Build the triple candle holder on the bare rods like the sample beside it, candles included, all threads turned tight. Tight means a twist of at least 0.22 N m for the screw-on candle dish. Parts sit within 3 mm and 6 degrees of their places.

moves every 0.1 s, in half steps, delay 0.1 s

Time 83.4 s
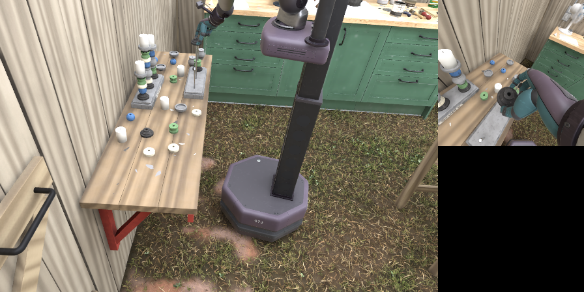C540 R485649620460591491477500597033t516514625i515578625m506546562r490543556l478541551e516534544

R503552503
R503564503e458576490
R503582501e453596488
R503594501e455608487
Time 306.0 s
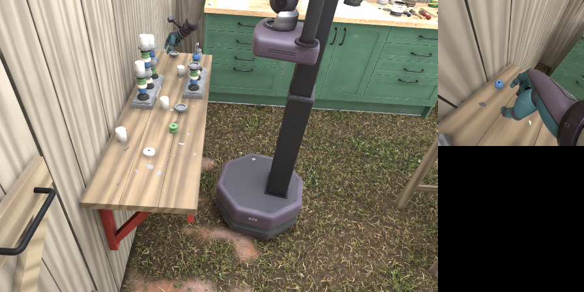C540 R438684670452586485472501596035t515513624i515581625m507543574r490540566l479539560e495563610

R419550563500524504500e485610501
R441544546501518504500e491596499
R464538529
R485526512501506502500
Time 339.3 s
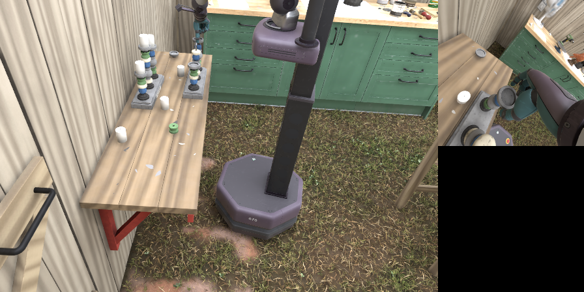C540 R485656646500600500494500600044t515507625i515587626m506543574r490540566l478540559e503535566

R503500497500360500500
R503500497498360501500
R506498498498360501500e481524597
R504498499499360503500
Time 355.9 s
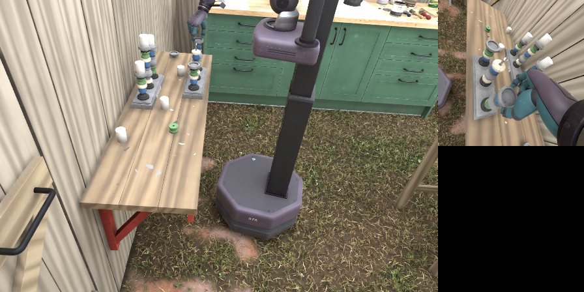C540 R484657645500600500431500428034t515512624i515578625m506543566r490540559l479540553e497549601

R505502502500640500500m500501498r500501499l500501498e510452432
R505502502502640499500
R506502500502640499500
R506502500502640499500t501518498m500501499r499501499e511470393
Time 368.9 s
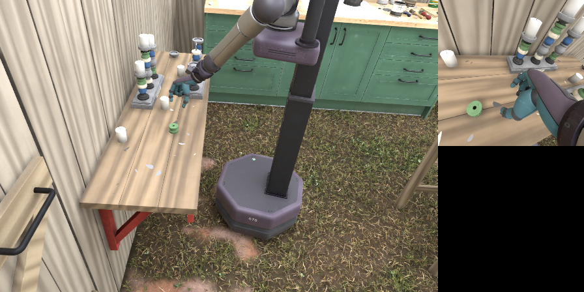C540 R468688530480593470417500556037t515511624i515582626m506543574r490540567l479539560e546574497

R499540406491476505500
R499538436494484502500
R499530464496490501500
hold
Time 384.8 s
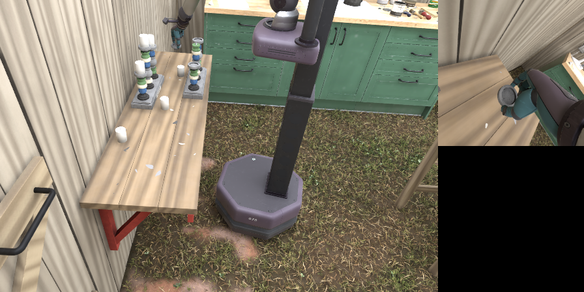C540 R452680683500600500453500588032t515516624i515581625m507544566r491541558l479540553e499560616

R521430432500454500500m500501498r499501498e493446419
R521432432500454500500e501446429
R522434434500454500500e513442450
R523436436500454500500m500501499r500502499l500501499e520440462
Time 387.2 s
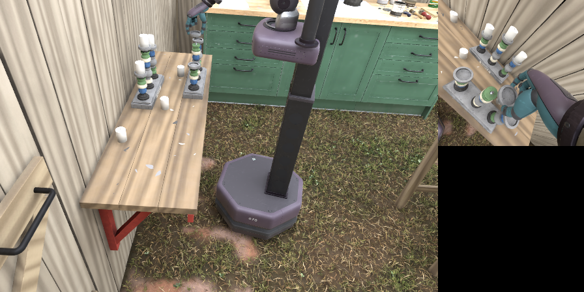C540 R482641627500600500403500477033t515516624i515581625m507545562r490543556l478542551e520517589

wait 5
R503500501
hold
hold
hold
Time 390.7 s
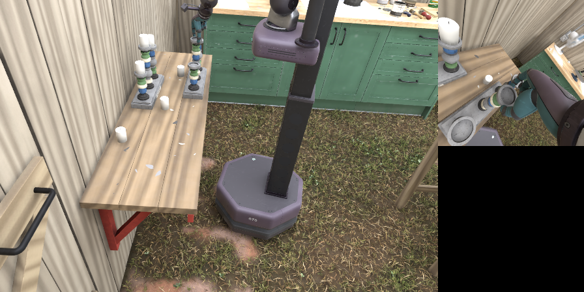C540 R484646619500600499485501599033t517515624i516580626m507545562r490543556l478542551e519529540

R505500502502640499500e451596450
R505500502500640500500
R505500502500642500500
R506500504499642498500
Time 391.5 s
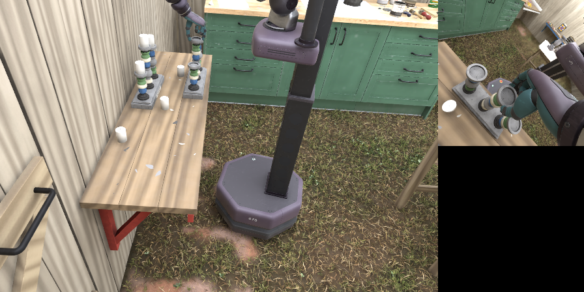C540 R483646619500600501599500514034t517514624i516580626m507545562r490543556l478542551e500552547

Rt501500500i500501500
R508498503498486501500t501498500i500503500
R507498506498444501500t501497500i500506500
R505498507500404500500t499495500i499506500m500499504r500498504l500499503
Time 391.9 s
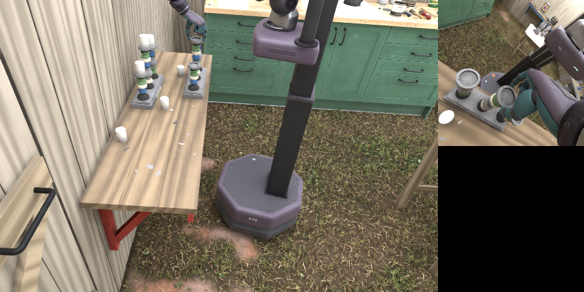C540 R484645619500600500599500512039t517510624i516582625m507545562r490543556l478542551e499551548

R505498507500380500500t498495500m500498507r500499503
R504498505502366499500m500499508r500498507l501498506
R502498506500360500500t499500500m500499507r500499504l501499503
R501500504502358499500m500500505r500500504l500500502
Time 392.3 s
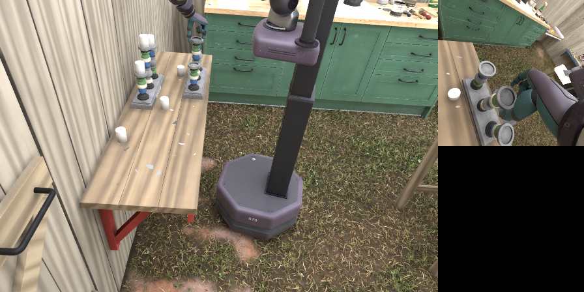C540 R484645619500600500573500569045t516505624i515586625m507544570r490541561l478540555e507546539

R501500504502358499500r500500502l500500502
R501500502502358499500r500500502
R501498502500358500500r500500502
R501498502500358500500r500500502l500500502
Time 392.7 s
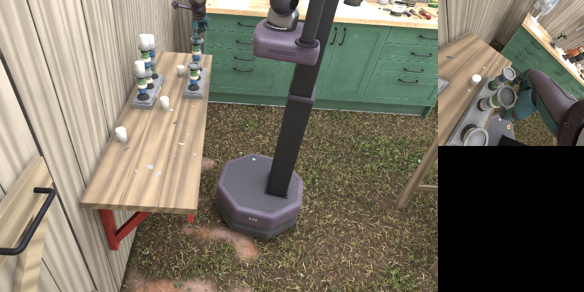C540 R484646620501600500498500600043t515507624i515586625m507544574r490541564l478539558e518534536

R501498502501358502500r500499501
R500498500499362503500r500499501e515426679
R499496498499368503500l501500501
R499496496497374503500
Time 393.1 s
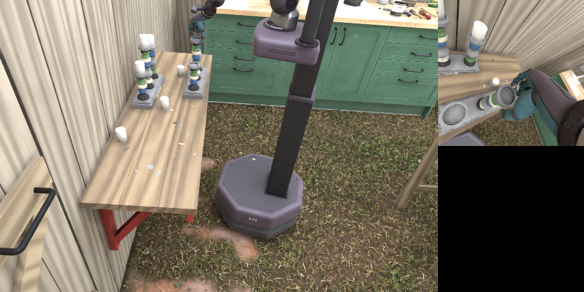C540 R484646620502600501425501567043t515507624i515586625m507544574r490540566l478539559e521518560

R500496496497376503500
R501496497497374503500e501504615
R504498499497368503500
R506500498498364501500
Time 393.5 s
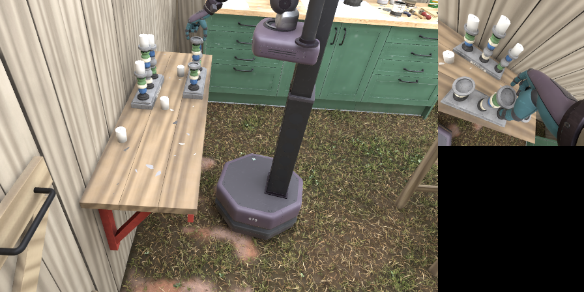C540 R483645620500600501400500499043t515507624i515586625m507544574r490540566l479539560e523514585

R508500499497360499500
R509498501497360499500
R509498501497358499500
R509498501499358498500
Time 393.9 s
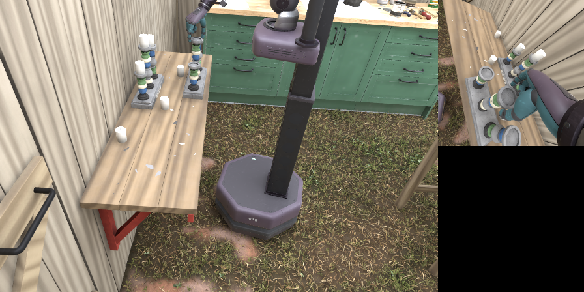C540 R483645619499600501441500419043t515507624i515586625m507544574r490540566l479539560e516522596

R507500502499358498500
R505500502499364498500
R505500502499378498500
R504498500499400498500t500505500i500495500
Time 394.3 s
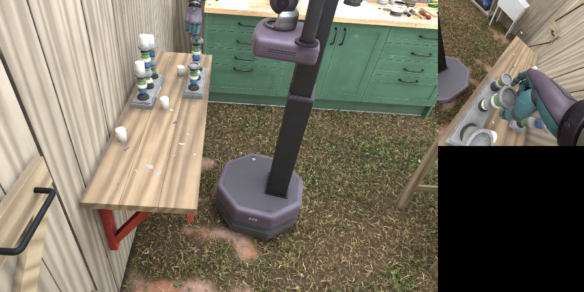C540 R484646619499600501509501400043t515507624i515586625m507544574r490540566l479539560e510528597

R504500500499438498500
Ri500495500
Rt499499500i500495500
R503500501500498500500i500495500
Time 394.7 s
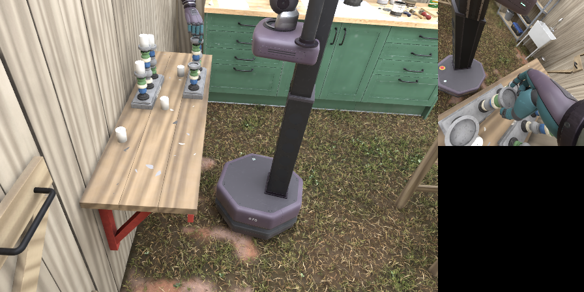C540 R484646619500600500544500410037t515510624i515581625m507544574r490540566l479539560e506532594

Ri500495500
Rt500504500
Rt501511500i501490499m500500498r500500498l500500498
R501498502500510500500t501518498i502484497m500500497r500500497
R500500500500540500500t501517498i502483497m500500497l501500497
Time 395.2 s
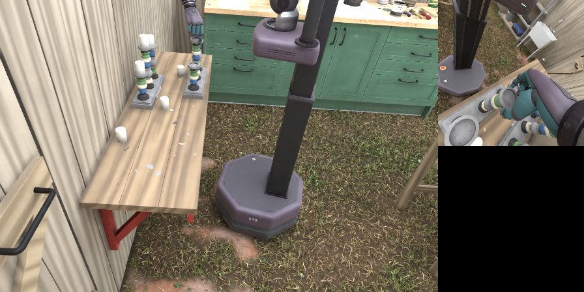C540 R484646619500600500544500410035t515511625i515578626m507544573r490540565l479539559e506532594

R500500500500574500500t501518498i501481497m500500497r500500497
R500498500500608500500i501481497m500500497r500500497l501500497
R500498500501626502500m500500497
R501498502501636502500i502482497m500500497r500500497l500500498
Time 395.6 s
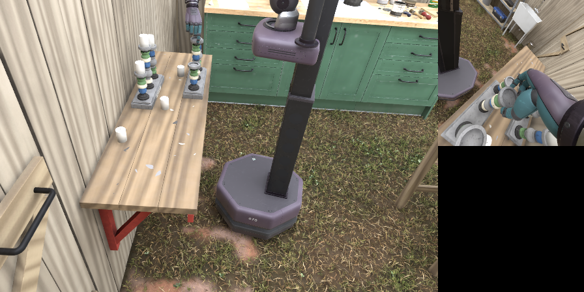C540 R484646619501600500510500401034t515512624i515578625m507544569r490540562l479539556e509530596

R501500502501638502500m500500497l500500498
R501500504500640500500m500500497r500501497l500500498
R501500504500640500500
R502498506501640502500m500501498l500501498
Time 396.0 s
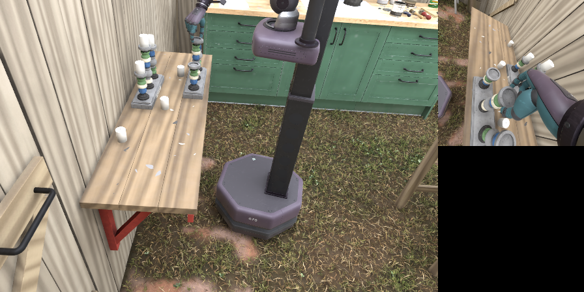C540 R483646619500600500427500432034t515512625i515578626m507544565r491540558l479540553e518520594

R502498506503638501500m500501498r499501498
R504500505502630499500
R506500504502622499500e514482418
R508500503500618500500t498517498r500502499l500501499
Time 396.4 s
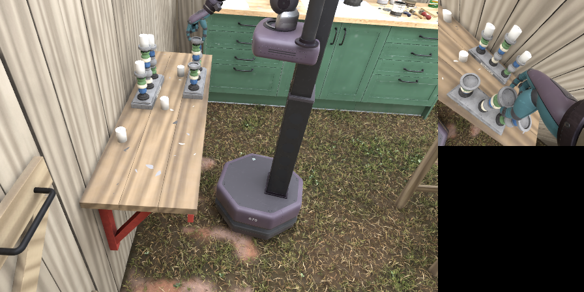C540 R483646619500600500400500496034t517512625i516578626m507545563r490541557l479541552e523515588

R508500503500616500500e487512366
R510500505501620497500
R510500505501624497500
R507500502502630499500
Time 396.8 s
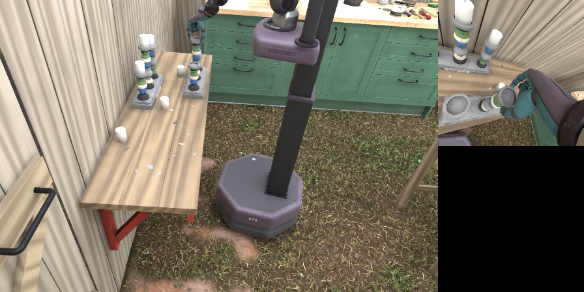C540 R483646620500600499422500562034t516512625i516578626m507545563r490543556l478542551e522516569

R504500500502634499500
R502500499502638499500e472624344
R502500499502638499500
R502500499502638499500
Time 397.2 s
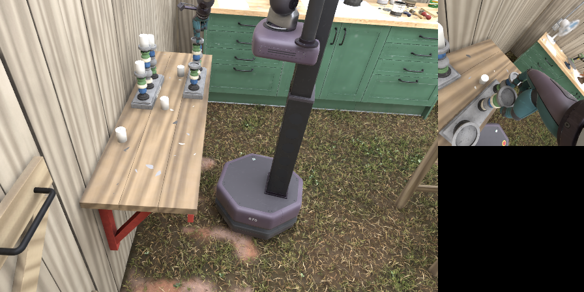C540 R484646620500600499489501599034t517512625i516578626m507545563r490543556l478542551e519531538

R504500499501638497500
R504500499499640498500
R506500498499640498500
R504500499499634498500
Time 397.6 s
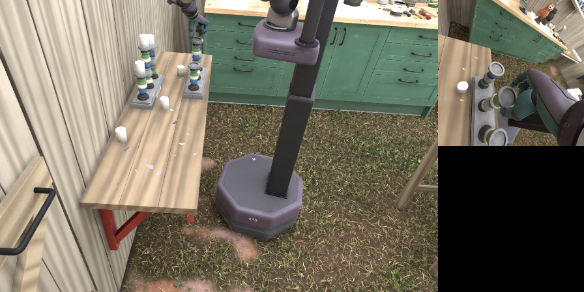C540 R484646620499600500566500575034t516512625i516577626m507545563r490543556l478542551e509549533

R504500500499620498500
R504500500497596499500t498511499i500489498
R504498500497558499500t500502500i500498500
R503498501497514499500t501499500i500502500
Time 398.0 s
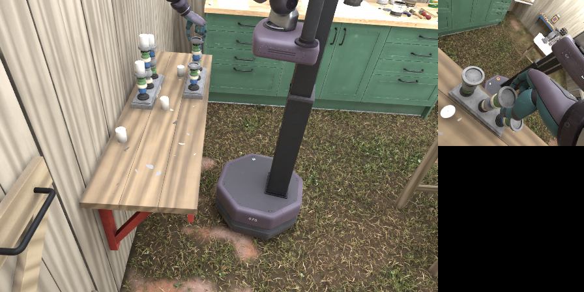C540 R484646619500600501599500511035t516511625i516577625m507545563r490543556l478542551e499556545

R503498501500464500500t501497500i500505500
R503498501500422500500t500495500i500509500m500500502r500499501l500499501
R501498502500390500500i500508500m500499506r500499502
R501498502500372500500t499499500r500498506l500499504
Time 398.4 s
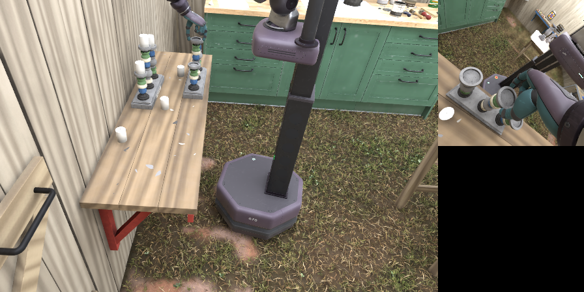C540 R484646619500600500596500527043t516506625i516584626m507545564r490543556l478541551e502553541

R500498504500362500500m500500506r500499504
R501500504500360500500t499502500i499500500m500500506r500497504l501499506
R501498504502358499500r500499505
R501498502502358499500l501499504
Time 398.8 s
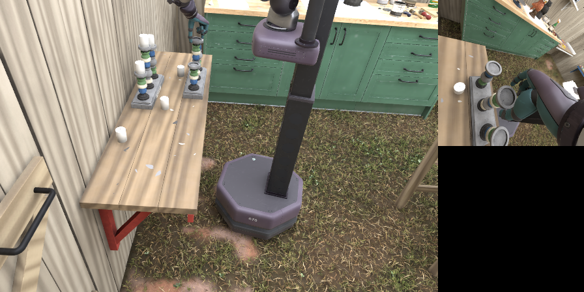C540 R484646619500600499548501588044t515506625i515587626m507544572r490540562l478540556e514542532

R501498502503358501500l500500502
R501500502501360502500r500500502
R501500502501366502500r500500501
R500498500501372502500
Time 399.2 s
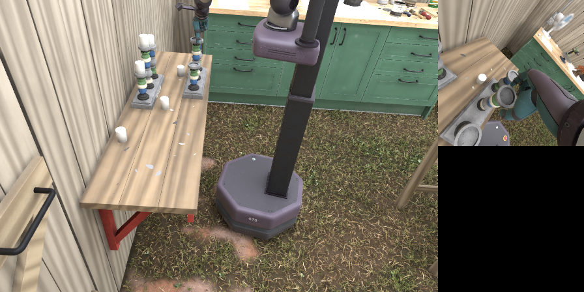C540 R484646620501600500477501597043t515507625i515586626m507544574r490540565l479539559e519528541

R499496496499378503500e526428687
R499494496499380503500
R499494496499382503500
R499494498499384503500e524486641
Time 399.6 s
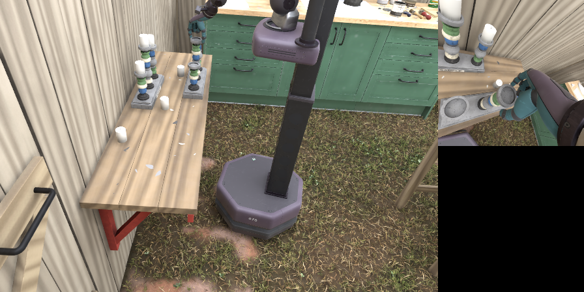C540 R484646620502600501418501557043t515507625i515586626m507544574r490540566l478539559e523515572

R500496500497384503500
R502498499496380501500e495516588
R504500500498376501500
R506500500497370499500
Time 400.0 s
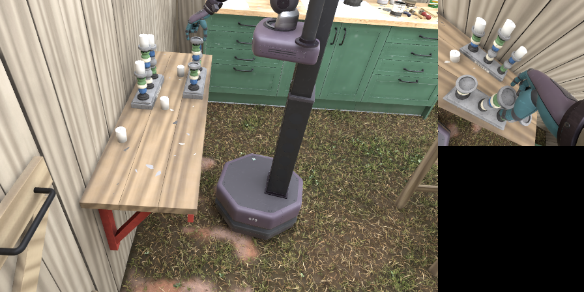C540 R483645619500600501402500482043t515507625i515586626m507544574r490540566l478539559e525515595

R507500502497364499500
R508500503499360498500
R508500503499360498500
R508500503499360498500
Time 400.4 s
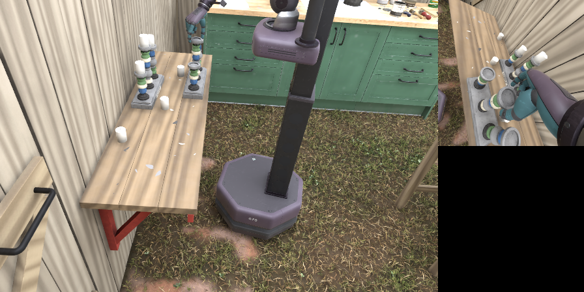C540 R483646619499600501445500417043t515507625i515586626m507544574r490540566l478539559e517522600

R507500502499362498500
R505500502499372498500
R503498501499390498500t500503500i500496500
R503500501499426498500
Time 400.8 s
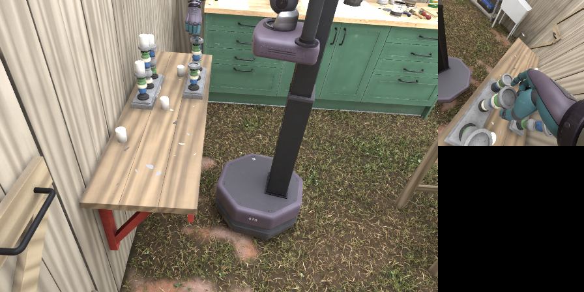C540 R484646619500600500521500402043t515507625i515586626m507544574r490540566l478539559e510529599

R503500501500462500500t500503500i500496500
R503502501500488500500t500503500i500495500
Rt500498500
Ri500495500
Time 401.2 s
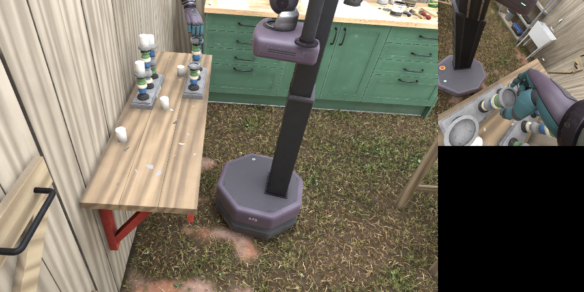C540 R484646619500600500544500410039t515509625i515581626m507544574r490540566l478539559e509530598

Rt500499500i500499500
Rt500507499i501494499r500500499
Rt501514499i502487498m500500497r500500497l500500497
R503498501500504500500t501518498i502483497l501500497
R502498499500528500500m500500497r500500497
R502498499500560500500t501518498i501481497m500500497r500500497l501501498
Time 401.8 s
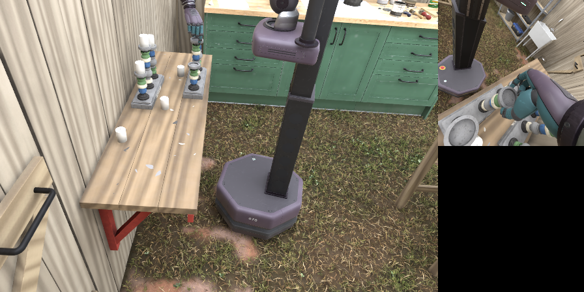C540 R484646619500600500543500410035t515511624i516578625m507544571r490540563l479539557e509530598

R502498499500596500500m500500497r500500497l501501498
R503498501501620502500m500500497r500500497l500500498
R501498502501634502500m500500497r500500497l500500498
R501498502501638502500e553452503
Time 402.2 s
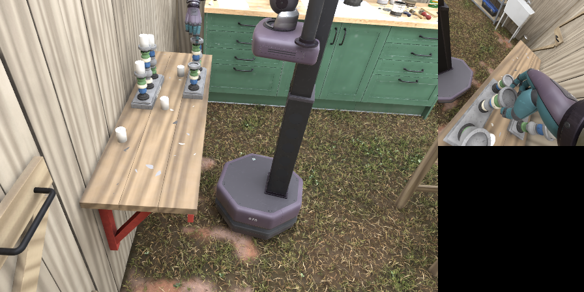C540 R484646619500600500488500401034t515511624i515577625m507544568r490540560l479540554e514525600

R501498504500640500500m500500497r500501498l500501498
R501498504500640500500
R501498504500638500500
R504498505503632501500m500501498r499501499l500501499
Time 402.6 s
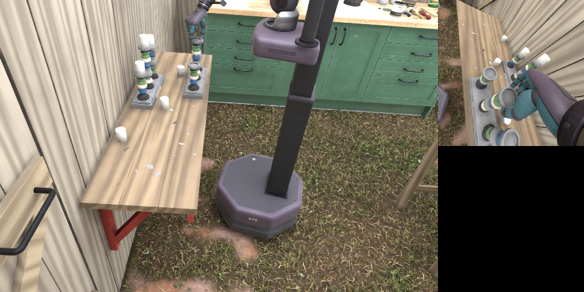C540 R483646619500600500425500434034t515512624i515578625m507544565r491540558l479541552e520519599

R506498504502626499500e522470440
R508498503502618499500e501484414
R508498503500614500500r500501499l500500499
R508498503502612499500e485506375
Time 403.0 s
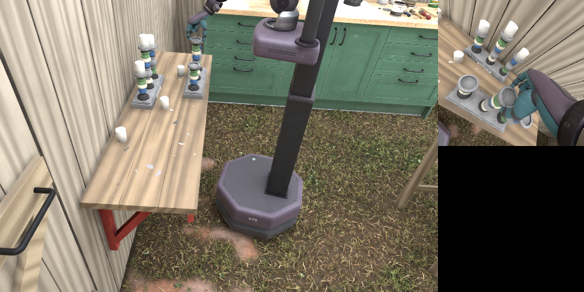C540 R483646619500600500400500504034t516512624i515578626m507545563r490541557l478542552e525514590

R508500503502612499500
R510500503501614497500
R507500502502618499500t498516498r500501499
R507500502502624499500
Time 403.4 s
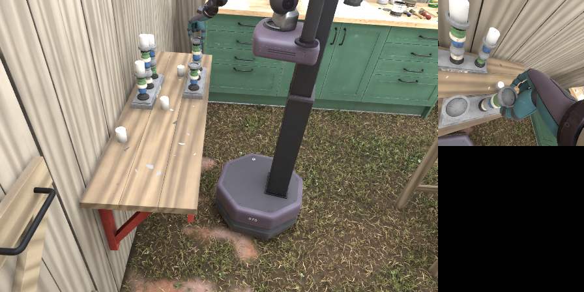C540 R484646619500600500424500565034t517512624i515578626m507545563r490542556l478542551e522516568

R504500499502630499500e477618305
R501500497502634499500
R502500499502638499500
R504500499502638499500
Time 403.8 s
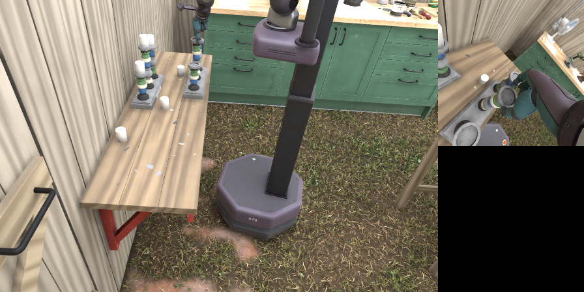C540 R484646620500600499490501600034t517512624i515578626m507545563r490543556l478542551e518532537

R504500499502640499500
R504500499499640498500t497516498
R504500499499640498500
R504498499499632498500
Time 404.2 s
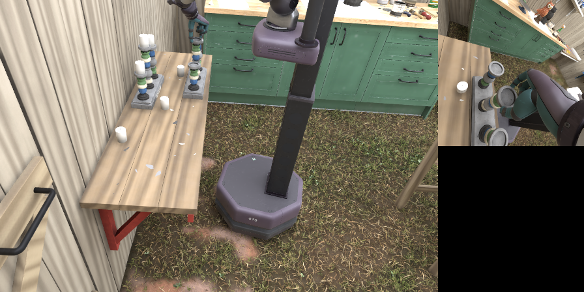C540 R484646619499600500575501566034t517512624i515577626m507545563r490543556l478542551e506553534

R504500499499618498500
R504498499497590499500t498510499i501490498
R504498500497552499500t500501500i500499500
R503496501497508499500t501499500i500503500
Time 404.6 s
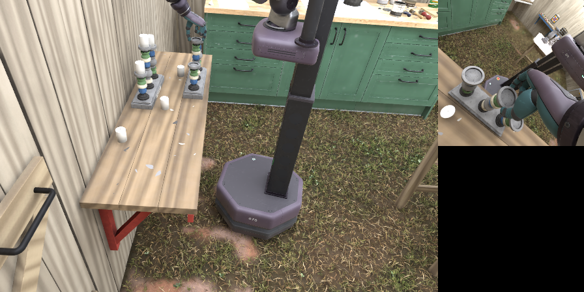C540 R484646619500600501600500506035t515511624i515577625m507545563r490543556l478542551e498558546

R503498501500464500500t501497500i500505500e513498473
R503498501500424500500t501495500i500510500m500499502r500499502l500499501
R503498501500392500500t500495500i500508500m500499506r500499504l500499504
R501498502500372500500t499499500i500504500r500498507l500499503
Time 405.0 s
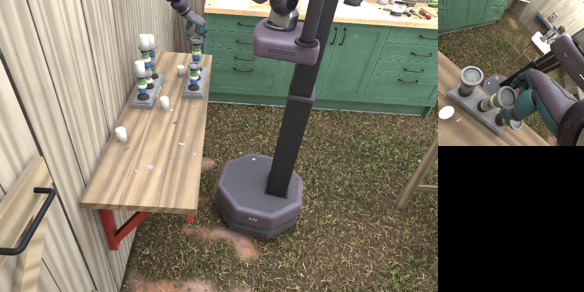C540 R484646619500600500598500521041t516507624i515582626m507545563r490542556l478541551e500557542

R501498502500362500500m500500506l501499505
R501498504500358500500t499502500m499500506
R501498504502358499500r500500502l500500503
R501498502503358501500m500500503r500500502l500500502
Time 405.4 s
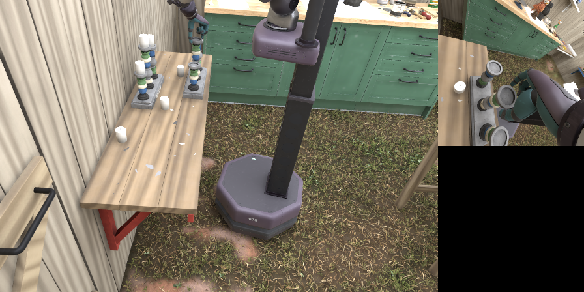C540 R484646619500600499555501583044t515506624i515587626m507544571r490540563l478540556e511548531

R501498502503358501500r500500502
R503498501501362502500m500500501r500500502
R503498501501372502500l500500501
R500498500501380502500r500500501
